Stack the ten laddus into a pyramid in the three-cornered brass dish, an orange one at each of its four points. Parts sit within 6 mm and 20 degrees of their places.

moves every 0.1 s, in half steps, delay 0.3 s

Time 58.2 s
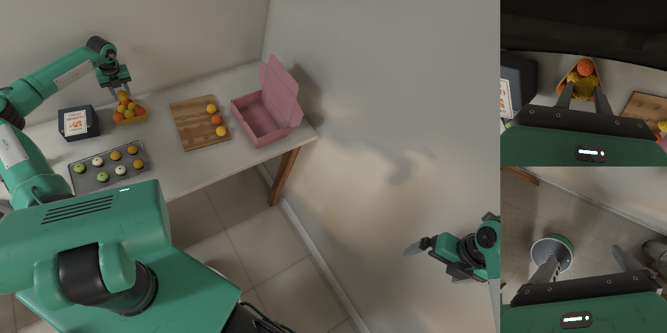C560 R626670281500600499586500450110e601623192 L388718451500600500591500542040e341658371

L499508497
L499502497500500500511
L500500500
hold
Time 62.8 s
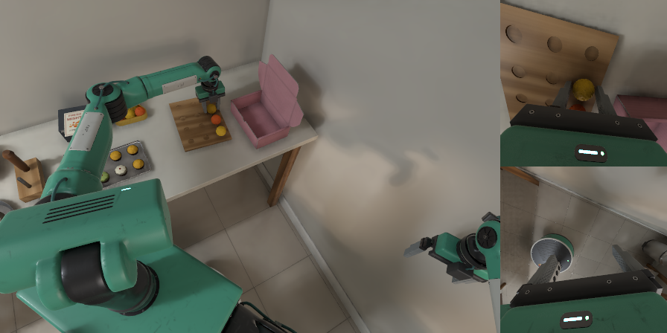C560 R626670281500600499586500450110e601623191 L476732455500600500591500542048e404667397

hold
L498498499500500500497
hold
hold
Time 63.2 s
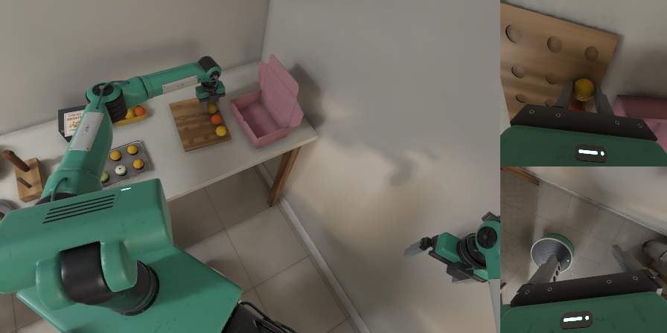C560 R626670281500600499586500450110e601623191 L476732455500600500591500542041e404666397

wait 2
L487486496
L472476495
L444474491
L420480487
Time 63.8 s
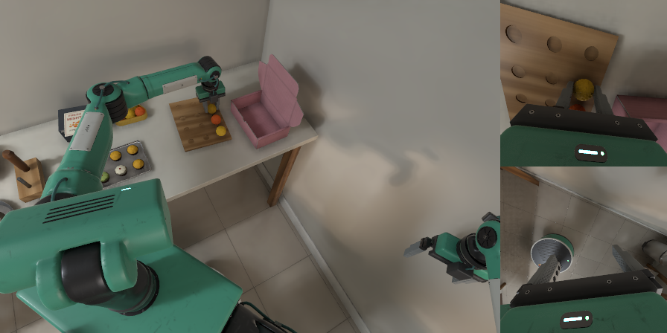C560 R626670281500600499586500450110e601623191 L476732455500600500591500542040e404666397

L404480484
L400480485e412484480
L398480484
L400480485
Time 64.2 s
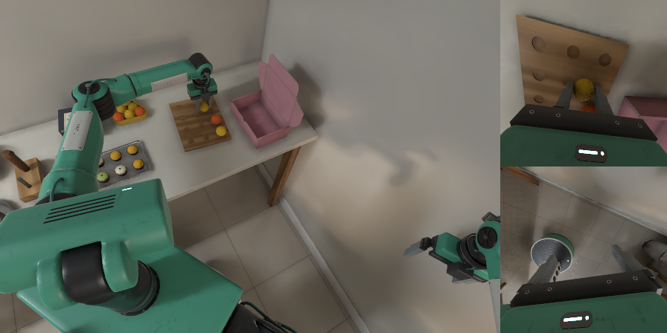C560 R626670281500600499586500450110e601623191 L466728453500600500591500542040e393664396

L400480485500500500500
L398478484
L398480484
L396480484
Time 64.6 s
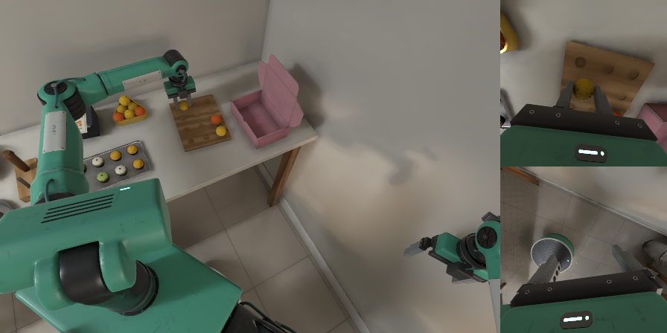C560 R626670281500600499586500450110e601623191 L445724450500600500591500542040e373661391

L399480482
L400480483500500500500
L400480485
L400480485
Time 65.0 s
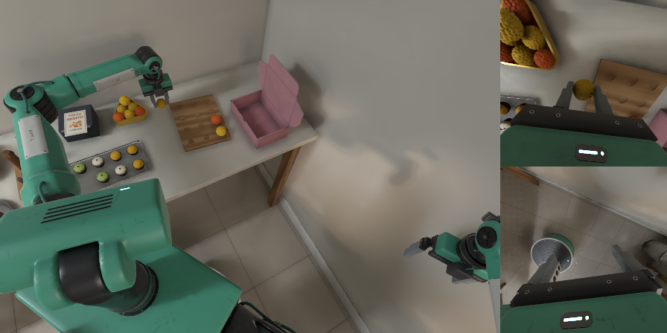C560 R626670281500600499586500450110e601623192 L424720447500600500591500542040e356660383

L404480484
L415480483
L433484487
L451488490
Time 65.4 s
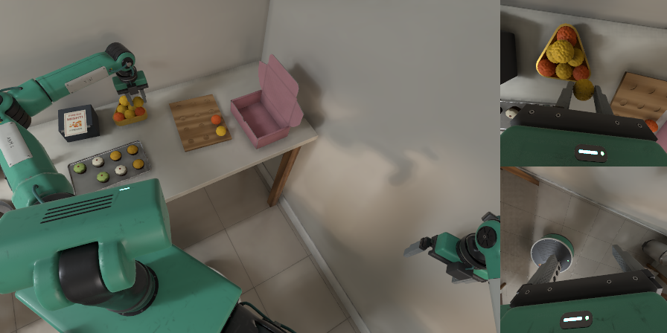C560 R626670281500600499586500450110e601622192 L402716444501600500591499542040e342658372

L472492495
hold
hold
hold
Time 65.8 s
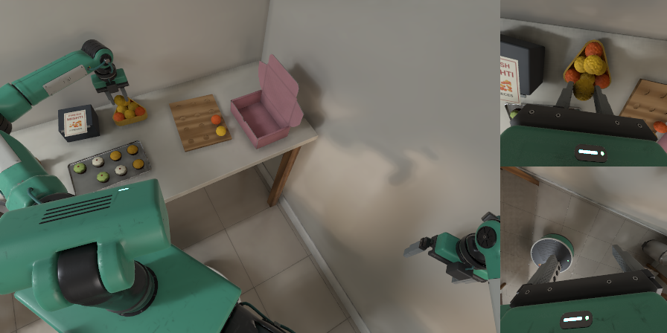C560 R625670281500600499586500450110e601622192 L388713441501600500591499542040e335657365

hold
L501520498
L501540498
L501546498
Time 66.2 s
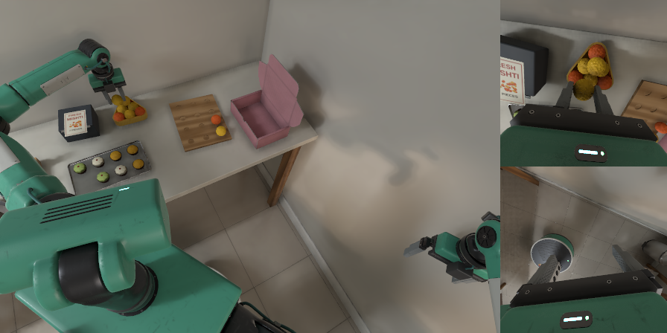C560 R626670281500600499586500450110e601622192 L387713441500600500591500542040e334657364

L501538498
L501526498
L501516498
L501508498
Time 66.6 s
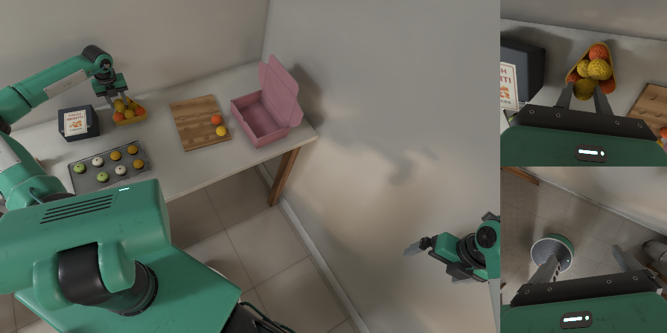C560 R626670281500600499586500450110e601622192 L387718441500600500591500542040e334658364

L501502498500500500511
hold
hold
hold
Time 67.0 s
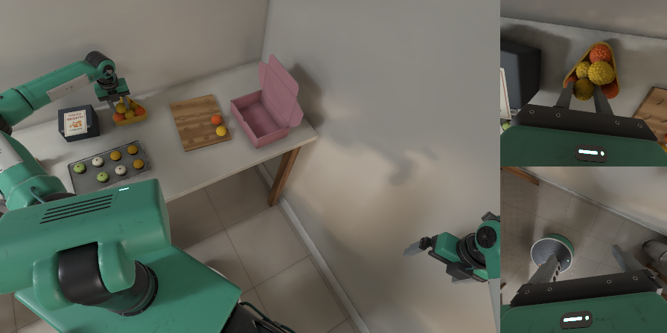C560 R625670281500600499586500450110e601622192 L387724441500600500591500542040e335659365

hold
hold
L499476497
L503456497
L528450484500498500500
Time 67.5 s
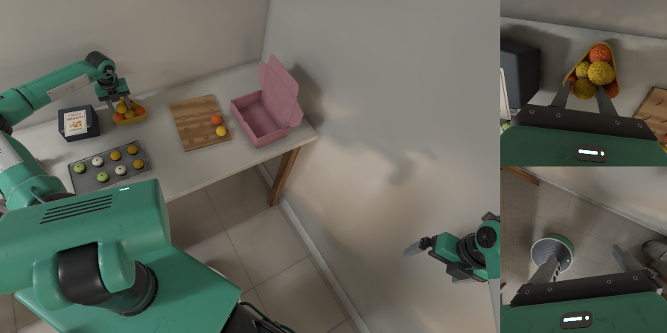C560 R625670281500600499586500450110e601622192 L387724441500600500591500542051e335659365

L557458472500496500500e509490511
L581466465500492500500e515492519
L594474461500488500500e525496527
L600480463500484500500e537500537
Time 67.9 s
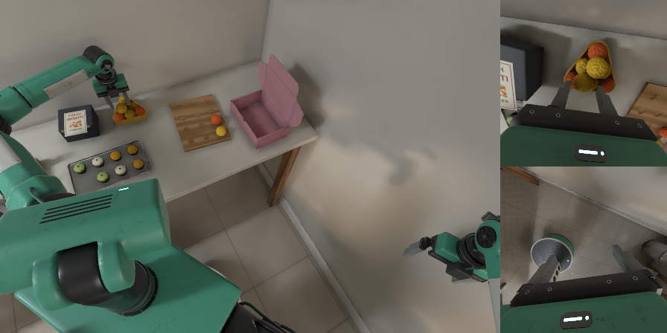C560 R625670281500600499586500450110e601622192 L389717440500600500591500542051e335658365

L605486466500484500500e543496543
L605496475501482498500
L609504482499482497500
L609510487498480499500
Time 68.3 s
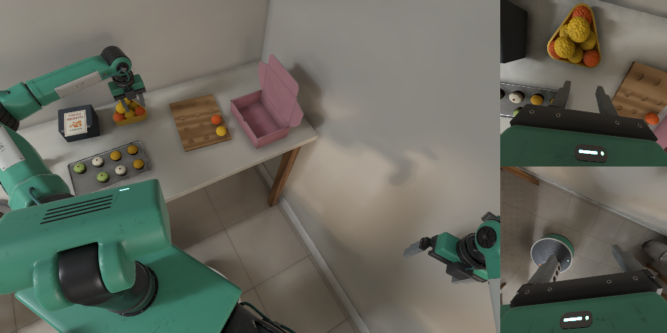C560 R626670281500600499586500450110e601622192 L406712433500600500588500548051e340657370

L608512490500480500500
L609510489501480498500
L607506488501482498500
L607502486500482500500
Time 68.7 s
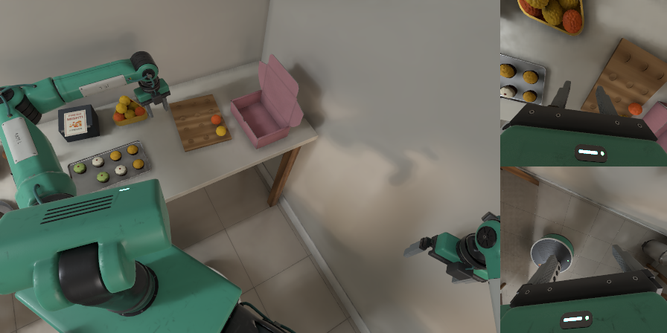C560 R626670281500600499586500450110e601622192 L431712429500600500579500561051e352657380

L607504486500482500500e592498540
L607512488501482498500e592502534
L604516491501484498500
L597522493501488498500
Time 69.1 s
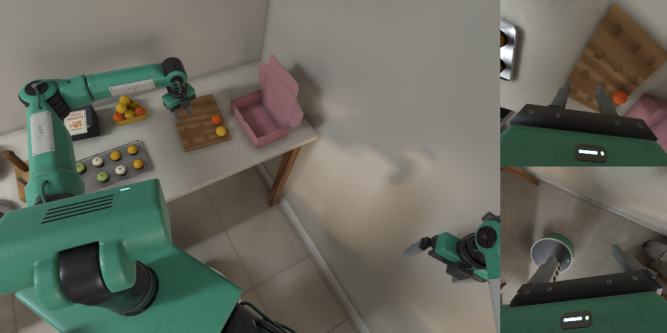C560 R626670281500600499586500450110e601622192 L454714427500600500570500572051e369659390

L585526496500490500500
L568524499500492500500
L549518499
L526508498
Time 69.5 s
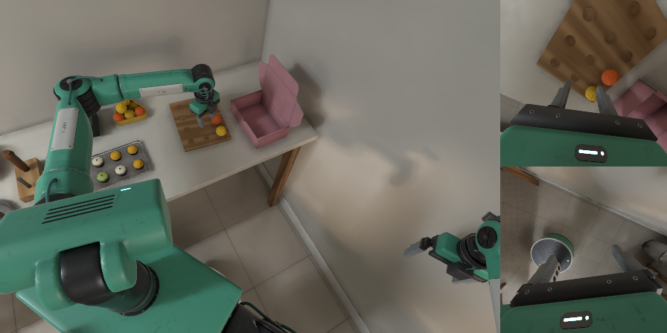C560 R626670281500600499586500450110e601623192 L477718425500600500561500579051e388660396

L507500498501500498500
hold
hold
hold
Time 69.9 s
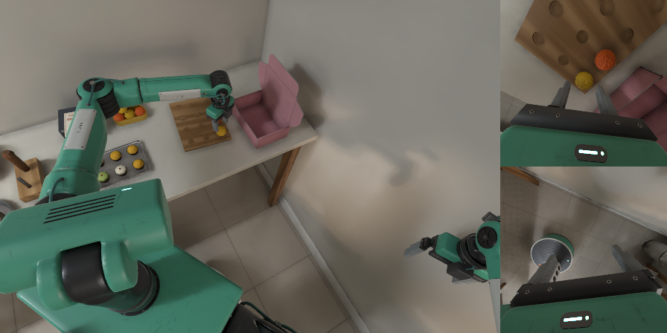C560 R626670281500600499586500450110e601623191 L488722425499600500558500581051e400662397

hold
L496518501
L495536503500500500497
L495542503
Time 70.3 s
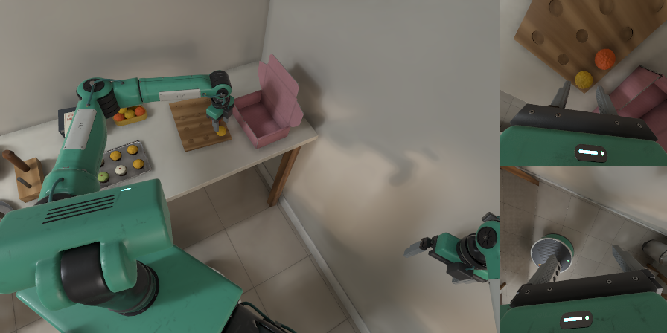C560 R626670281500600499586500450110e601623191 L488722425500600501558500581051e399662397

L497534501
L498526499
L499516497
L498508499
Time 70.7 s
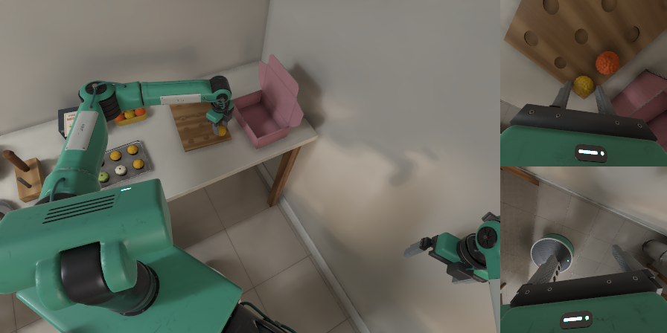C560 R626670281500600499586500450110e601623191 L488729426500600500558500581048e400665397

hold
L498498499
L499498497500500500497
hold
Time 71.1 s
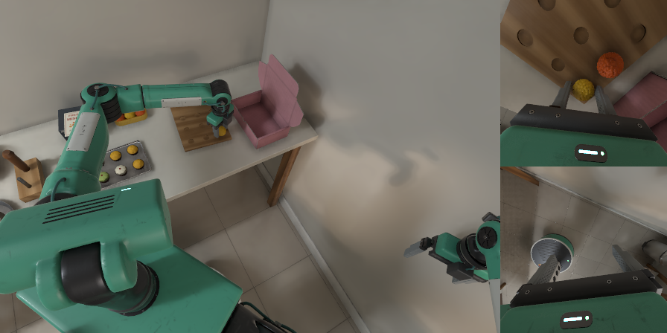C560 R626670281500600499586500450110e601623191 L488732426500600500558500581048e400667397

L498498499500500500497
hold
L496498499501500498497
hold
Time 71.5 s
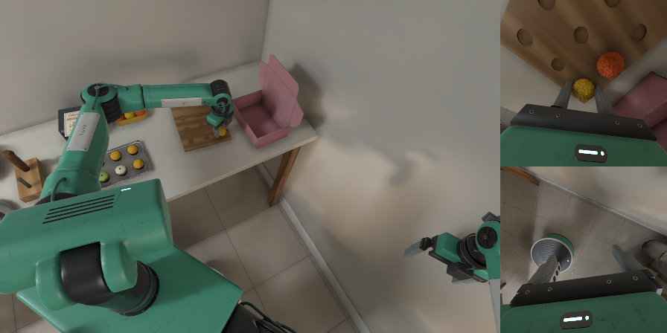C560 R626670281500600499586500450110e601623191 L488732425500600500558500581042e400667397

hold
hold
L487484500
L472470502
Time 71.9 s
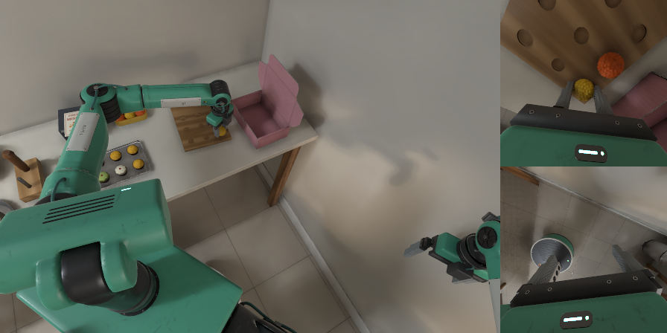C560 R626670281500600499586500450110e601623191 L488732425500600501558499581040e399667397

L444462503500498500500
L422466502500494500500
L403468509500490500500
L397472513498486499500
L395478519497482501500e423482478
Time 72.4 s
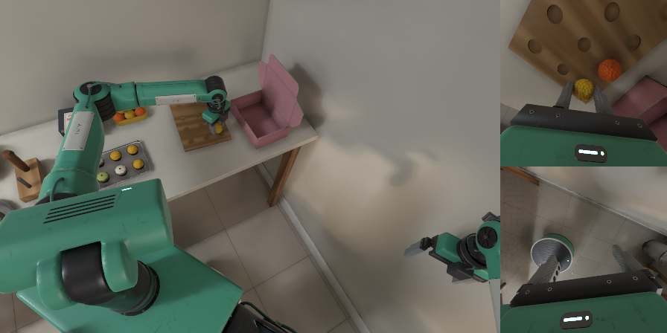C560 R626670281500600499586500450110e601623191 L482727426500600501558499582040e394665396

L395482525499480502500
L397486528500480500500
L398490530500478500500
L395490532500478500500
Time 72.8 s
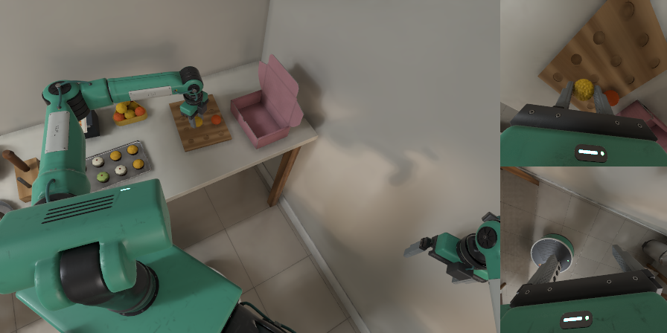C560 R626670281500600499586500450110e601623191 L462722429500600500549500587040e376661392

L396486530500478500500
L397482528499478502500
L397480526499478502500
L398480524500480500500
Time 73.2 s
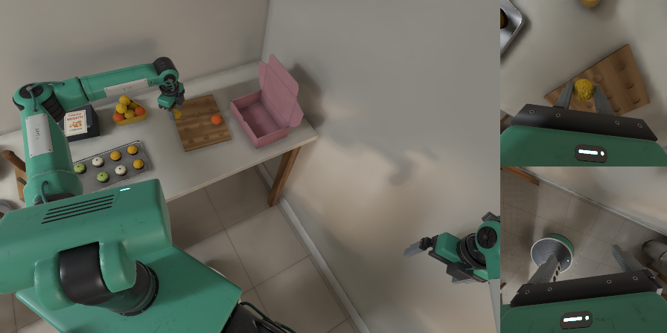C560 R626670281500600499586500450110e601623192 L440720435500600500535500594040e361660385

L398482522500482500500
L403482520500484500500
L414484519500486500500e471488478
L430486515
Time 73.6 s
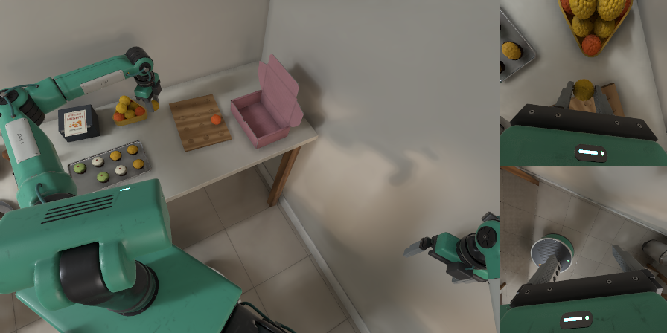C560 R626670281500600499586500450110e601623192 L421716440500600500521500598040e349659378

L448490511501496503500
L472494504
hold
L501498498500500500500
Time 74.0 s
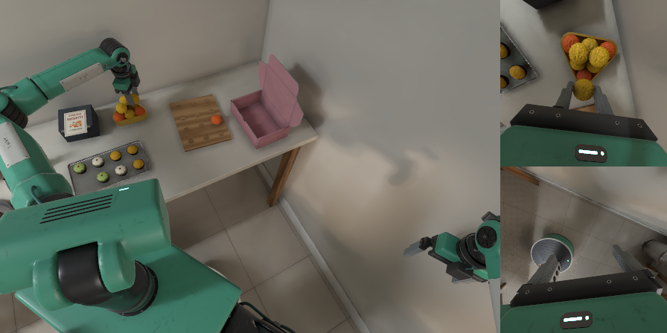C560 R625670281500600499586500450110e601622192 L400713445501600500510500599040e342657372

L501498498
L499502497
L499520497
L501540498
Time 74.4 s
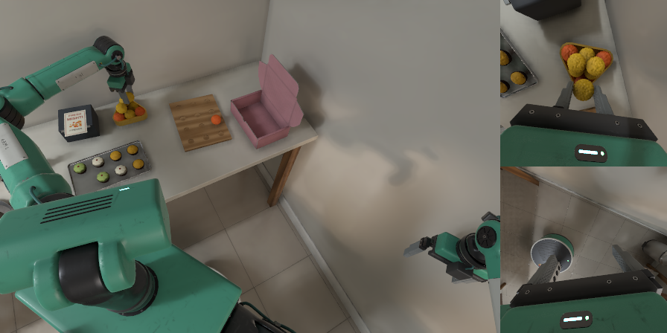C560 R626670281500600499586500450110e601622192 L396712446500600500509500600040e341657371

L500546500
L500540500
L501528498
L501516498
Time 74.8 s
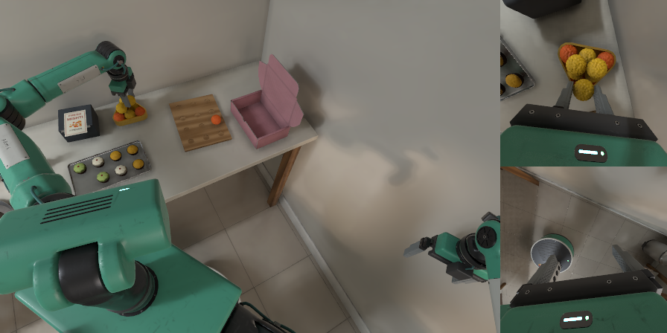C560 R625670281500600499586500450110e601622192 L396718446499600500509500600040e341658371

L499508497
L499504497500500500511
hold
hold
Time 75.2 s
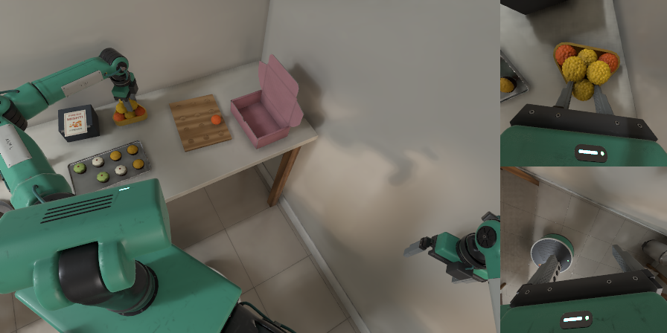C560 R626670281500600499586500450110e601622192 L396724446500600500509500600040e342659371

hold
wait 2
L499476497
L504456495
L527450488
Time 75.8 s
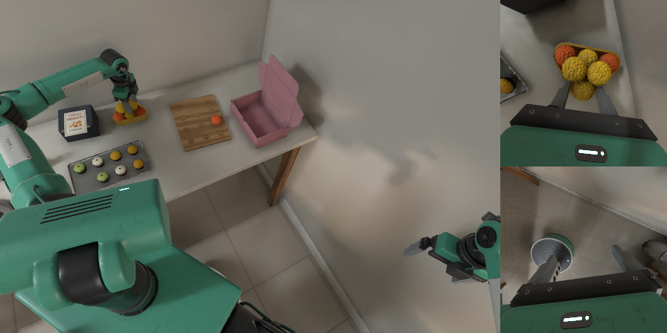C560 R626670281500600499586500450110e601622192 L396724446499600500509500600051e342659372

L554456482
L579462477
L592470475
L600478475e547494538
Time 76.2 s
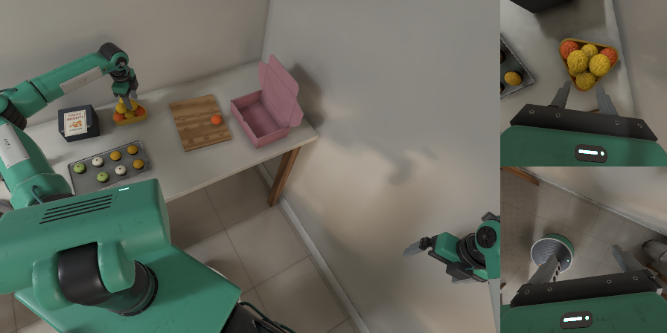C560 R625670281500600499586500450110e601622192 L400717444500600500509500600051e342658372

L601484480501500498500e552492540
L603494487
L604504491
L604508496
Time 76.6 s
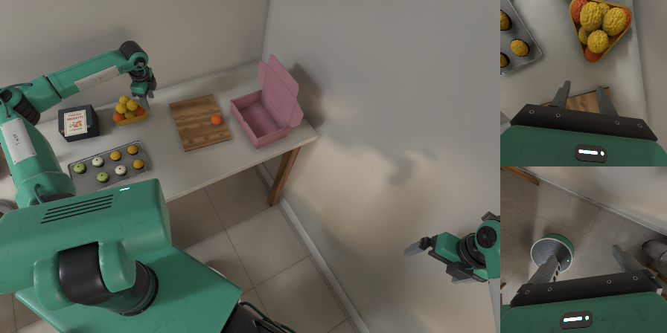C560 R626670281500600499586500450110e601622192 L420711440499600500509500600051e349657378

L603508499
L601506499
L602506497
L602512497
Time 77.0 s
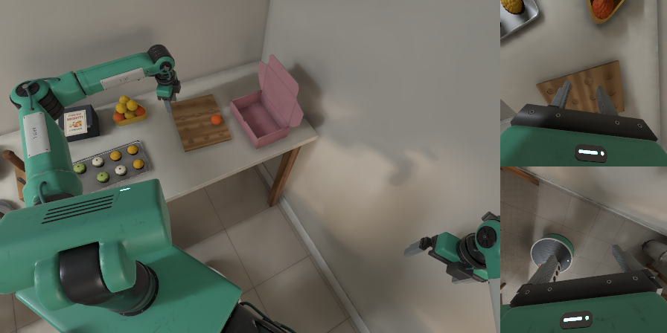C560 R626670281500600499586500450110e601623192 L442712439500600500509500600051e363658386

L599520500e590504527
L592528502501500498500
L581528503
L562526503
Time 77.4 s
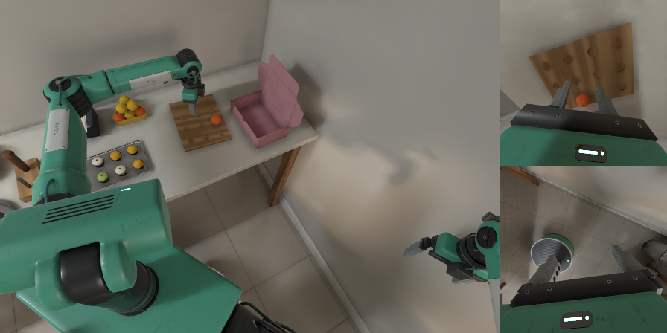C560 R626670281500600499586500450110e601623192 L464714439500600500509500600051e380659394

L546520502
L523510501
L506502500
hold
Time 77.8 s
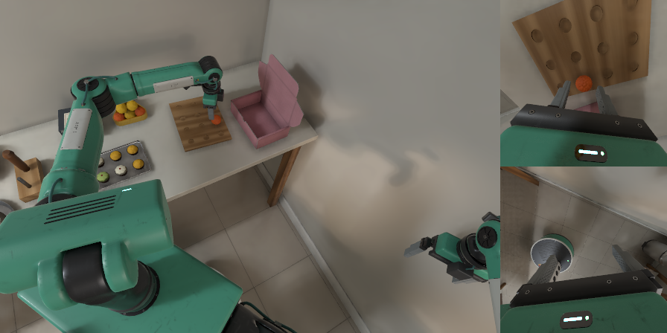C560 R626670281500600499586500450110e601623192 L480720440500600500509500600051e396661397

hold
hold
hold
L496518501
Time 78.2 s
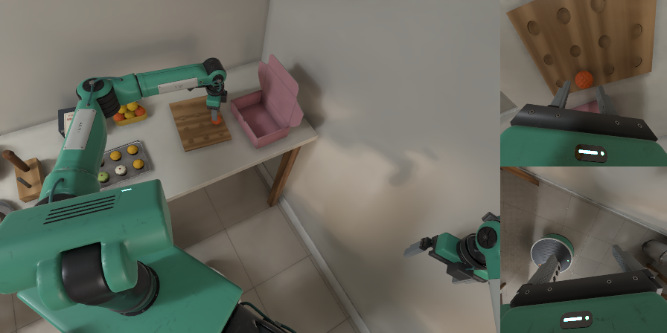C560 R626670281500600499586500450110e601623191 L482721440500600501509499600051e399662397

L496536501500500500497
L496542501
L498536499
L498526499
L499516497
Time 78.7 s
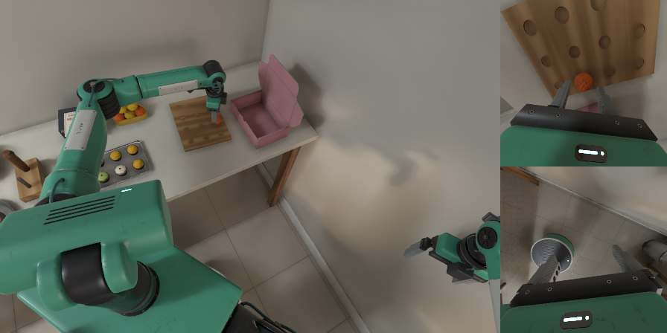C560 R626670281500600499586500450110e601623191 L482725440500600501509499600049e399664397

L499508497
hold
hold
L498498499500500500497
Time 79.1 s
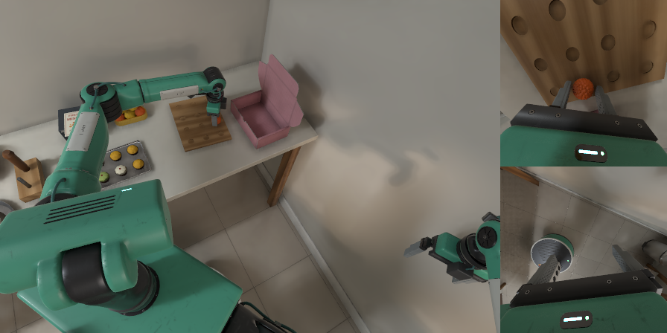C560 R626670281500600499586500450110e601623191 L482731440500600500509500600048e400666397

L496498499500500500496
hold
L498498499500500500497
hold
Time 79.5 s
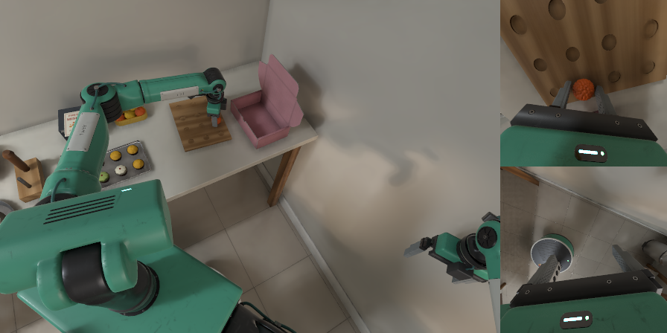C560 R626670281500600499586500450110e601623192 L482732440500600500509500600045e400667397

L498498499500500500497
hold
hold
hold
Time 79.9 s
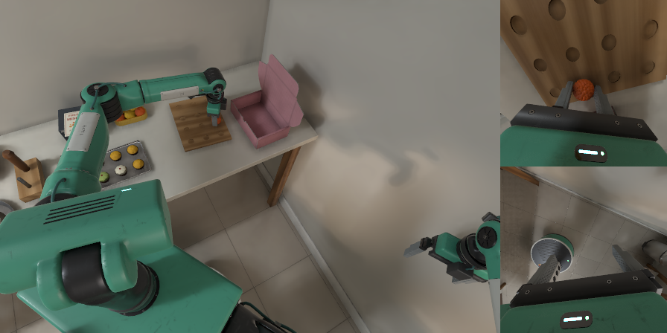C560 R626670281500600499586500450110e601623191 L482732440500600500509500600041e400667397

hold
L485484500
L470472501
L442468503
L419472504
L404472505
